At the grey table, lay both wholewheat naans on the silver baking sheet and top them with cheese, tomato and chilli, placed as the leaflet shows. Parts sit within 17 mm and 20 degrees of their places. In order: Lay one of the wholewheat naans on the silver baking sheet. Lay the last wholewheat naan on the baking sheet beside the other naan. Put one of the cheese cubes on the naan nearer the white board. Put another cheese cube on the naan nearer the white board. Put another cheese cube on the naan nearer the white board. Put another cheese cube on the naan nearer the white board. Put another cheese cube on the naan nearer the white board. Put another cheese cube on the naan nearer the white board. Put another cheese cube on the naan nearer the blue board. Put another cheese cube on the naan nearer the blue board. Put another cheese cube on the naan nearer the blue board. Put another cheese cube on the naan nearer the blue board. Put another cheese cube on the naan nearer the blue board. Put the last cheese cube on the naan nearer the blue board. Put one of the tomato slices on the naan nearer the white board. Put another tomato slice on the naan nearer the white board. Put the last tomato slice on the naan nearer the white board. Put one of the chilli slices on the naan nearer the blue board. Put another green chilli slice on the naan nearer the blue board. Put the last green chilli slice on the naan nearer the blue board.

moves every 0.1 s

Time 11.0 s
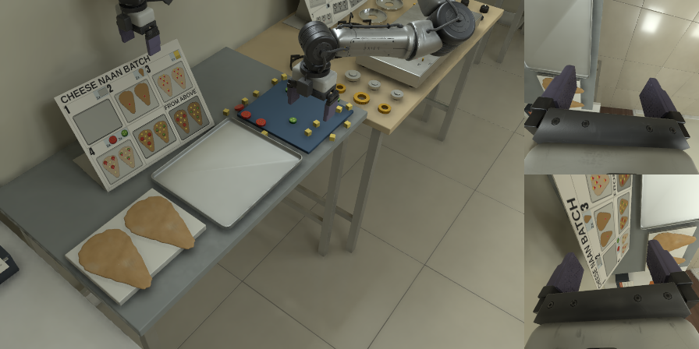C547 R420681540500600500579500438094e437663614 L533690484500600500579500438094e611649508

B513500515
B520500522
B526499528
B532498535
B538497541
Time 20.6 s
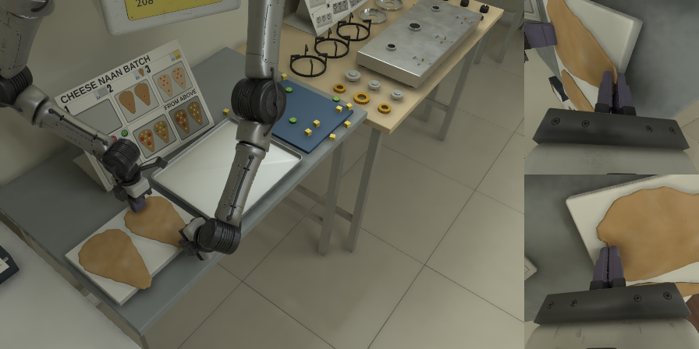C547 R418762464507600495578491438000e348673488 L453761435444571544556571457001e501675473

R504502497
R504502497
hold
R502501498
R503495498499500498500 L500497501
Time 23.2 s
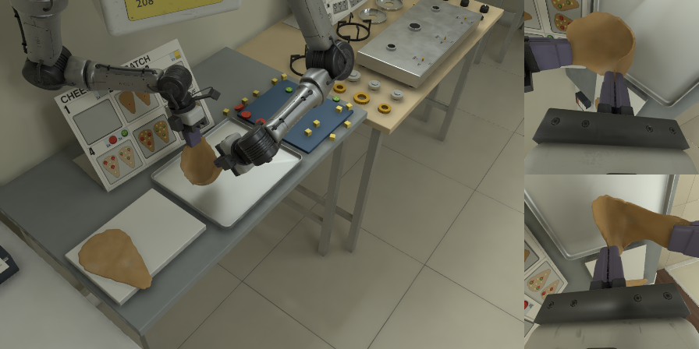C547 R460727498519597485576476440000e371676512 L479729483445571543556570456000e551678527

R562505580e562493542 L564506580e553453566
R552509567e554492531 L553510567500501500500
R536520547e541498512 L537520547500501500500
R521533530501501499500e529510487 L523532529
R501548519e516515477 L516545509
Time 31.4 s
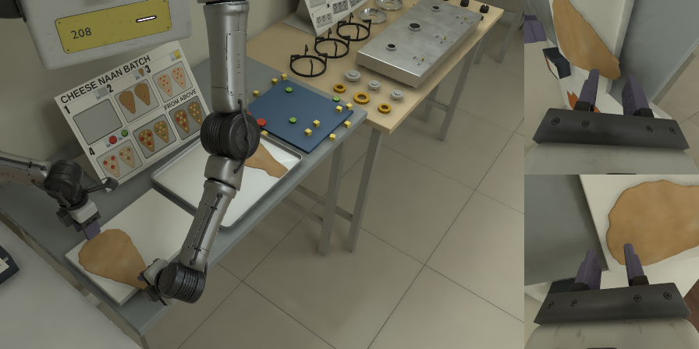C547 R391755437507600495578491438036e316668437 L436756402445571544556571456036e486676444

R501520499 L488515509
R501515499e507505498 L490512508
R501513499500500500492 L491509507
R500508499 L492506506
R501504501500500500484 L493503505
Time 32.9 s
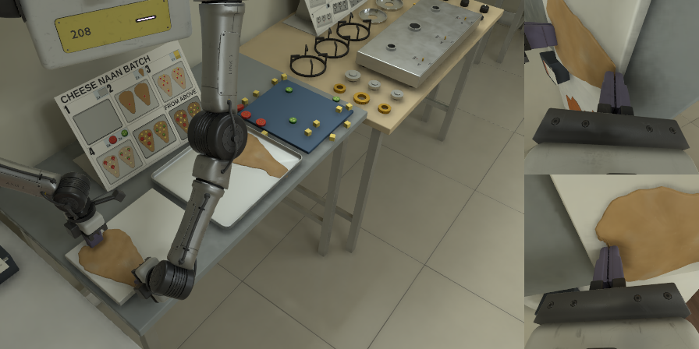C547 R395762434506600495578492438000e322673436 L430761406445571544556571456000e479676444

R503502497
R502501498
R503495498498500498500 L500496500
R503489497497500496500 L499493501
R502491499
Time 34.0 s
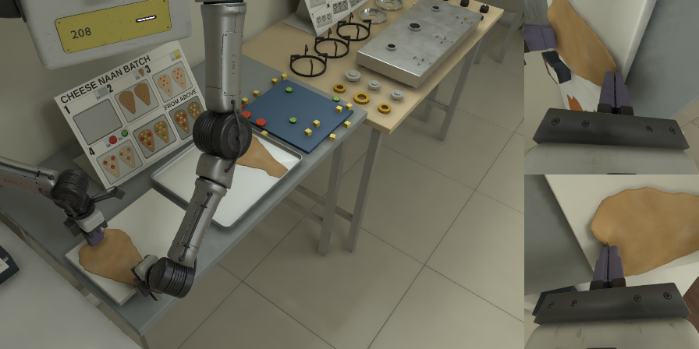C547 R396758433510599492578487438000e321672437 L429759406445571544556571456000e481677446

R515468488495500495500e493495493 L488472509
R520457484494500494500 L484462514
R523455486495500494500 L485459516
R525454503 L499455523e531506525
R528456524 L517456533e543505532
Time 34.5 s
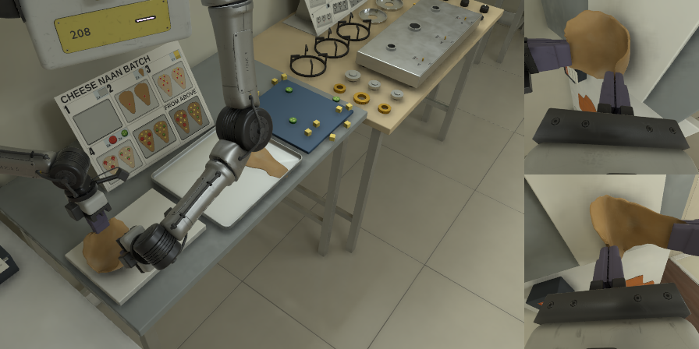C547 R407736430518597485576476439000e319670435 L425738415445571543556570456000e493682458

R537464546 L537464547
R545475559e537524543 L546475559501501501500
R556487575e554527555 L558486574
R566495585e566523564 L568495585
R570500590e570514565 L571500590
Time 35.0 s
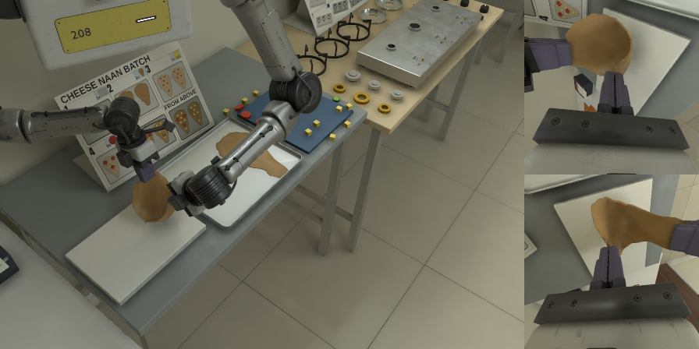C547 R430727460518597485576476439000e341681458 L449729445445571543555570455000e523680489

R566501586e569504559 L567503587
R556506572e561498547 L557507574
R545513559e551495534 L547513559
R530525540e537497518 L531524540
R514537524e523499506 L520536522
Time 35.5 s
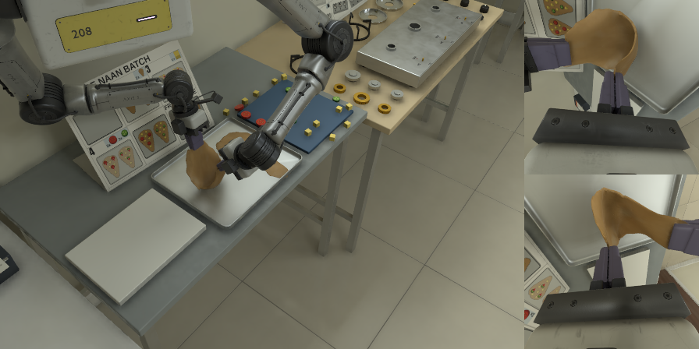C547 R459734496518597484576476439000e370681480 L477736481444571544555571456000e543662517

R495551518e510501500 L516548504
R482560520e503501498 L519553492
R475559521e501501498 L520549487
R475550518e502501498 L517540487
R481536511 L511526492
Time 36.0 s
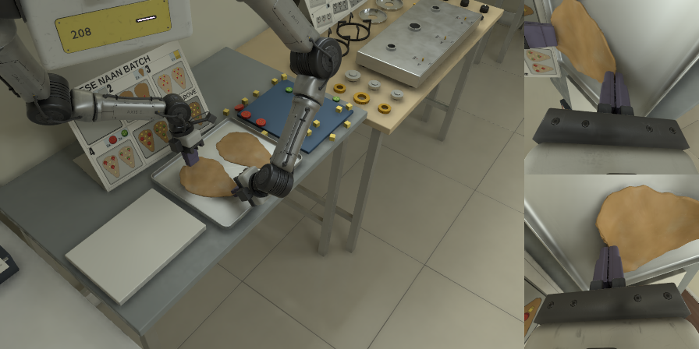C547 R451758505519597484576476440000e375681481 L485758477444570544555571456000e536670511

R489523506 L505516496
R496511502 L502507499
R498504501500500500520 L501502500500500499514
hold
hold
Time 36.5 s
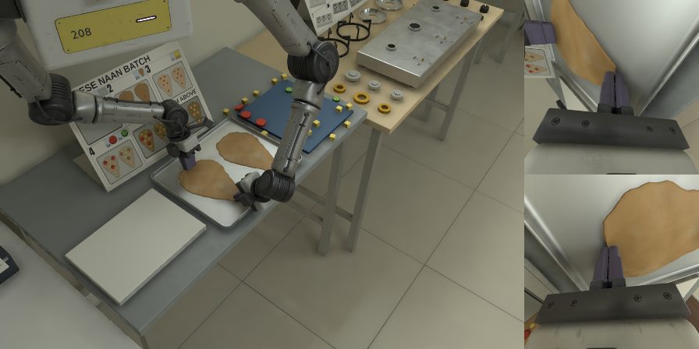C547 R448764507519597485576476440004e376681481 L487762476445571544555571456003e534671509

hold
L500500500
hold
R500499500500500500510 L501499499
R499493501 L505494496
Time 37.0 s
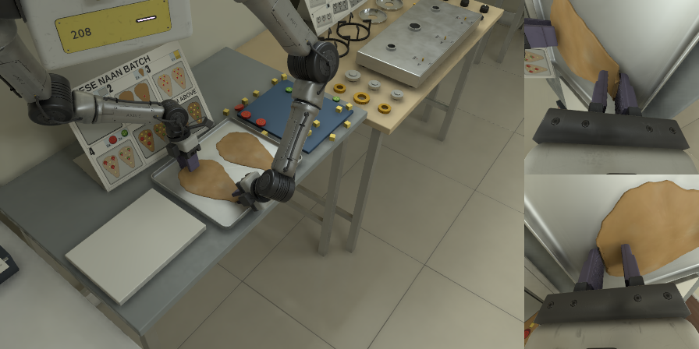C547 R448764507519597485576476440030e375681481 L487762476445571544555571456014e534671509

R497486502500500500507 L510487492500500500522
R496480503 L514481488
R496480503 L515480487
R497486502 L511487491
L505495497
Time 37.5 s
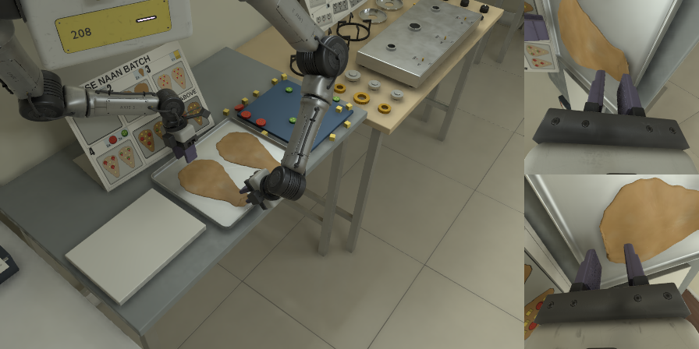C547 R447756508519597485576476439036e370680483 L493754471445571544555571456026e540668508

hold
hold
hold
hold
R505496492500500500514 L502491498500500500540
R509492482501499500500e500504490 L505480496500500500540
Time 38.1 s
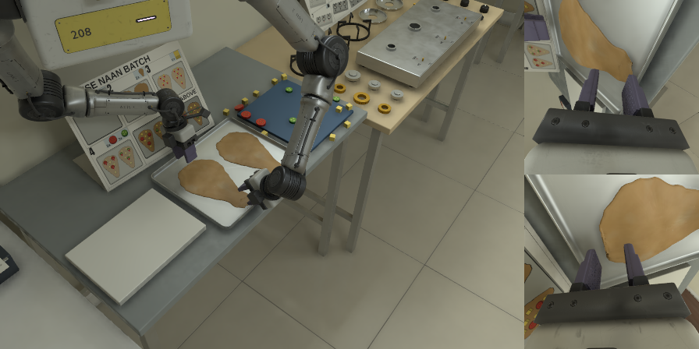C547 R447755507519597485576476439036e370680482 L493753471445571544555571456036e540667508

R513493474502494503500e504507483 L507464494500500500540
R513499471504488507500e510510479 L506452495500500500540
R515506468506482511500e519512474 L503442498500500500540
R516511466507479513500e526511470 L502437500500500500540
R513513471506482512500 L500435500500500501540
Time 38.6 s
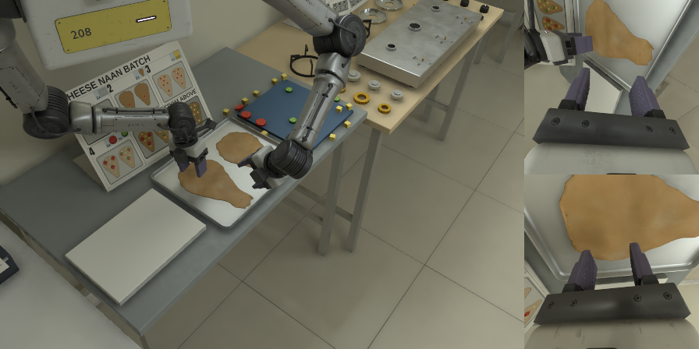C547 R454756492508600495590491458050e376685471 L495728469445571544556570455063e551655513

R508513481504487508500 L500436501
R503514491503493504500 L499439502
R501515495 L499444501
R501515497 L499457500
R501513500500500500500 L500472500
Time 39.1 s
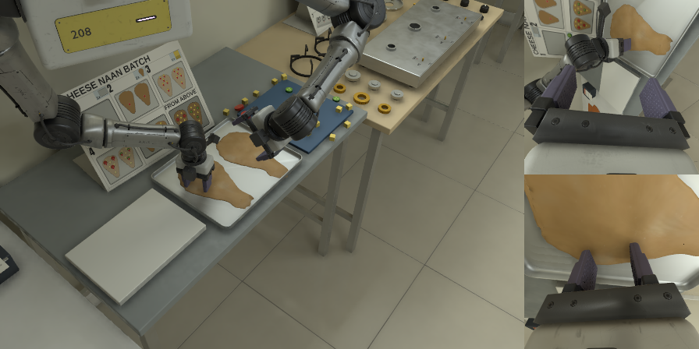C547 R457763486500600500595500469050e383686466 L495699469445571544555570455094e559642517

R500508500 L500486500
R499503500 L500495500
hold
hold
R498503500
R497503499
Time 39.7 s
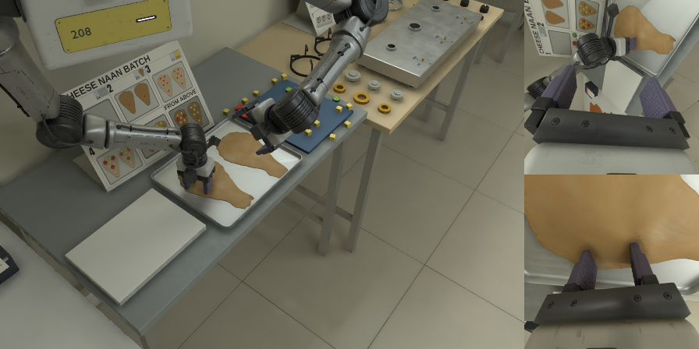C547 R457765486500600500595500469050e384686466 L495696469445571544555571456094e560640517

R495503497499500501500
R494502496
R493502496
R493502496
R494502496
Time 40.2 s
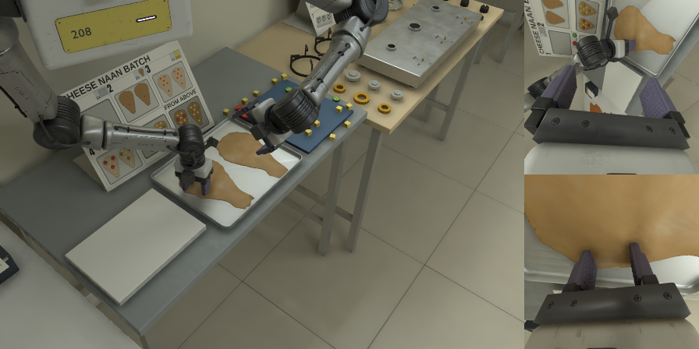C547 R455765485500600500595500469050e383686465 L495696470445571544555571456094e560640517

R495502497
R496498498
R497493498
R498483499e492501498
R500472500e489501499
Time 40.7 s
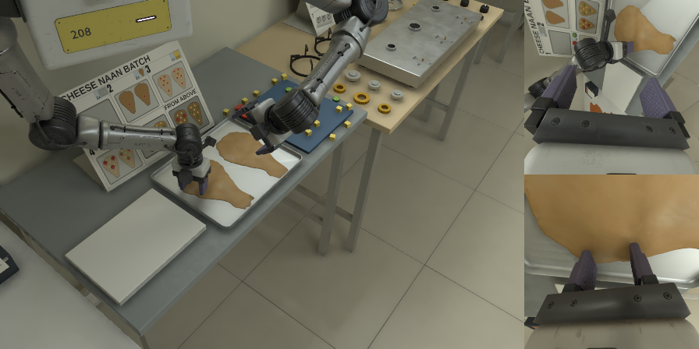C547 R454762484500600500595500469050e380687464 L495696469445571544555571456094e560640517

R500464500e488500501
R500462501e489499503
R500475500
R500490500
hold
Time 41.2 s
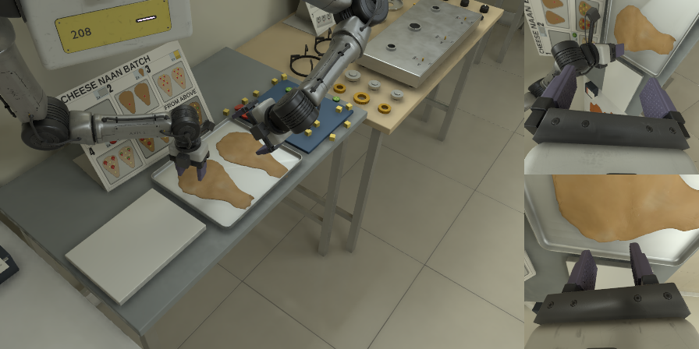C547 R454748484500600500595500469050e376687465 L495696469445571544555571456094e560640517

hold
hold
hold
R501500501
hold
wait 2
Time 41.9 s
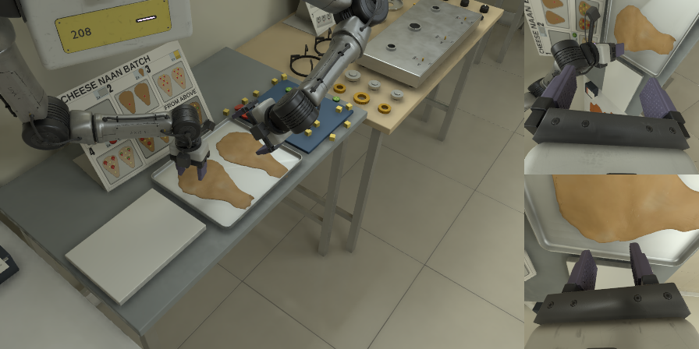C547 R454748484500600500595500469050e376687465 L495696469445571544555571456094e560640517

R494498491500494500540
R486497480500486500540
R475495464500477500540
R467494454500469500539e468505447
R463493448500465500500e465502437
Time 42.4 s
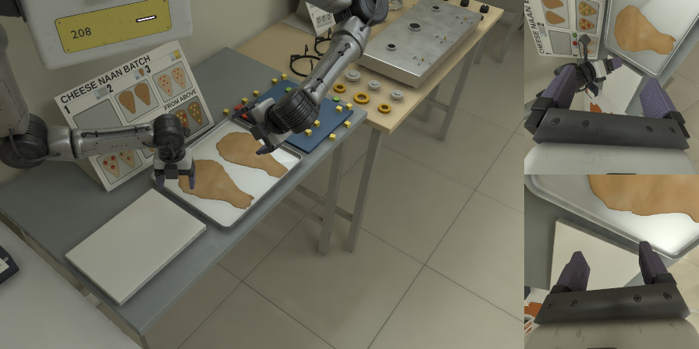C547 R445746472500600500600500498073e367689452 L495696470445571544555571456094e560640517

R462493445500463500500e465496434
R461493445500463501500e465490434
R461493445500462501500e466484434
R461494445500462501500e467478436
R461495445500463500500e468472439
